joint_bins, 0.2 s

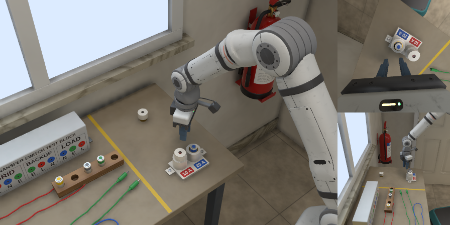R joints 12 36 103 0 41 -31, 585 -110 94, -1 0 -100, -33 94 0, 30. Torso joints 563. Camera 93 595 1047, 44 -55 -71, -78 -62 0

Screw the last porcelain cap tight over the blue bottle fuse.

127 146 91 128 147 82 116 128
